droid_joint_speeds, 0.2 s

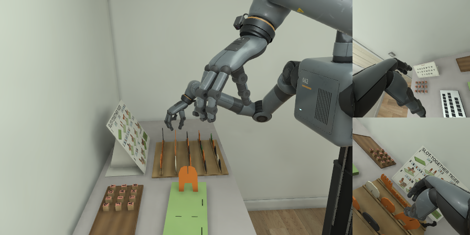R joints 8 38 13 104 43 -77 -6, 568 -448 181, 5 1 -100, 99 12 5, 27, tips 17 25 124, 25 68 125, 6 68 125, -13 40 67. L joints 98 95 -64 95 -95 92 -134, 539 333 533, 0 0 -100, -91 -42 0, 96, tips 17 13 122, 29 -106 123, 6 -107 125, -18 -107 121. Torso joints 771. Base. Camera 686 844 701, -9 -94 -34, -99 11 -4

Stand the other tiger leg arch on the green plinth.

[0.01, 0.03, 0.12, -0.25, -0.32, 0.11, 0.35, 0.72, 0.000, 0.000, 0.000, 0.000, 0.000, 0.000, 0.000, 0.000, 0.000, 0.000, 0.000, 0.000, 0.00, 0.00, 0.00, 0.00, 0.00, 0.00, 0.00, 0.00, 0.000, 0.000, 0.000, 0.000, 0.000, 0.000, 0.000, 0.000, 0.000, 0.000, 0.000, 0.000, 0.000, 0.000, 0.000, 0.00]
